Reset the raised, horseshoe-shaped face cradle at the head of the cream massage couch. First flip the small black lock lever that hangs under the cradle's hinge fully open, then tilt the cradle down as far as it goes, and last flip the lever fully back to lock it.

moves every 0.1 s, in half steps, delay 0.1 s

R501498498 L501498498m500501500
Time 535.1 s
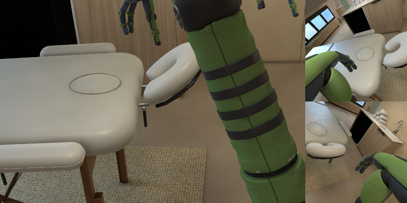C528 R593615601500600500440500580118t515472641i523610644m506610644e665552504 L486606538500600500560500420118t515527641i523390644m506390644e520553423

L503508499501506498500t500495502i500506500m500506500
L507524499500514496500t500489502i500512500m500512500
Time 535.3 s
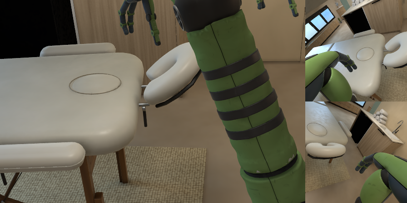C528 R593615601500600500440500580118t515472641i523610644m506610644e665552505 L486606538500600500559500419118t515527641i523391644m506392644e520553423

L510544502500526494500t500489502i500512500m500512500
L511562505503534493500t500492503i500512500m500512500
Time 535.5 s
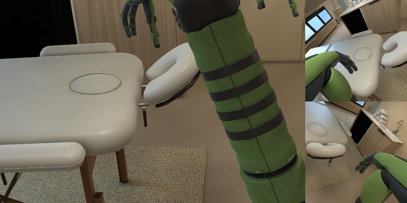C528 R593615601500600500440500580118t515472641i523610644m506610644e665552505 L487610538502600499554498416102t515517643i523401644m506401644e519553422

L510578508505540493500t500490500i500512500m500512500
L505588509510542498500t500492499i500512500m500512500
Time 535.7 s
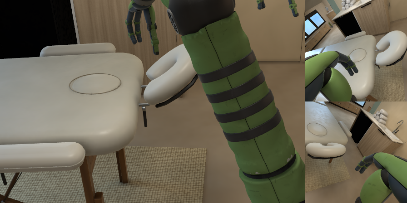C528 R593615601500600500440500580118t515472641i523610644m506610644e665552505 L488616539504600500543498410090t515513645i523408644m506408644e516554422

L499596513512542503500i500512500m500512500
L494602515515542511500t500495500i500512500m500512500
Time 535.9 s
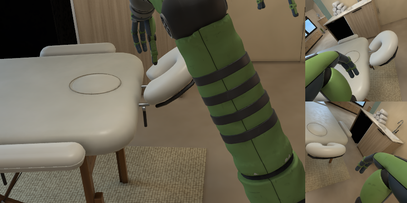C528 R593615601500600500440500580118t515472641i523610644m506610644e665552505 L488625540504600503531501405079t515510646i523416644m506416644e513555422

L491606516517538518500t500492499i500512500m500512500
L491608516517536522500t500491500i500512500m500512500
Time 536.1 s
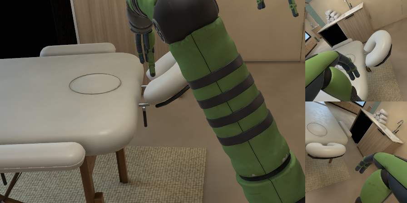C528 R593615601500600500440500580118t515472641i523610644m506610644e665552505 L487634542500600507519507402067t515506645i523424644m506424644e510557423

L495606517517534527500t500493501i500512500m500512500
L498604521517532527500t500490501i500506500m500506500
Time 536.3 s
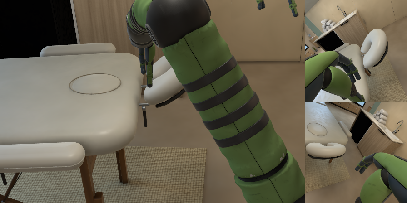C528 R593615601500600500440500580118t515472641i523610644m506610644e665552505 L486644544493599512508513401055t515501645i523432644m506432644e507559424

L503598523518530529500t500490501i500505500m500505500
L511596526518530529500t500489501i500504500m500504500
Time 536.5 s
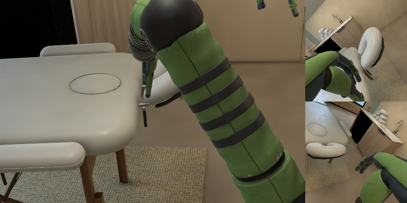C528 R593615601500600500440500580118t515472641i523610644m506610644e665552505 L486653547486597519497518402045t515494646i523435644m506435644e504561427

L521594528518532529500t500488501i500503500m500503500
L530592532519532527500t500493501i500501500m500501500
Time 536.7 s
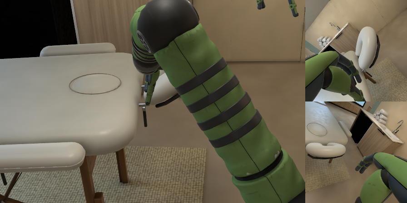C528 R593615601500600500440500580118t515472641i523610644m506610644e665552505 L487661550480595525486523404035t515488646i523438644m506438644e503563431

L537592535520532525500t500493501i499506498m500503499
L546592541522532526500t500499500i500501500m500501500
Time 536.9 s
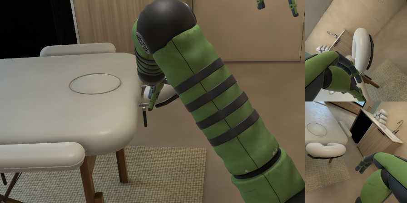C528 R593615601500600500440500580118t515472641i523610644m506610644e665552505 L490669553475591533475527407030t515484647i523439643m506438644e503566437

L550594547522530526500t500497499i500499500m500499500
L554596553521528528500t500498500i500499500m501500500
